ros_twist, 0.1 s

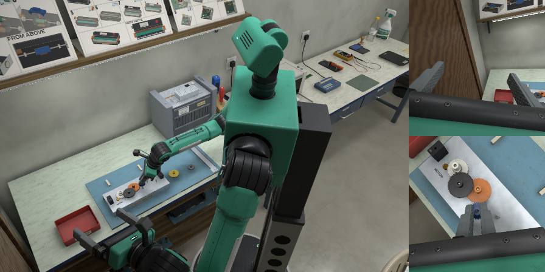R 536 -90 112, 48 12 -87, 25 -97 1, 12. L 397 466 623, 89 -45 -7, -44 -82 -38, 110. Base. Camera 101 849 1278, 11 -74 -66, -99 -17 2

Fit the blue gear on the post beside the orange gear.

right_twist: {linear: {x: 0.001, y: -0.002, z: -0.019}, angular: {x: 0.00, y: 0.00, z: 0.00}}
right_gripper: {position: 0.000}
left_twist: {linear: {x: 0.000, y: 0.000, z: 0.000}, angular: {x: 0.00, y: 0.00, z: 0.00}}
left_gripper: {position: 0.110}
cmd_vel: {linear: {x: 0.000, y: 0.000}, angular: {z: 0.00}}
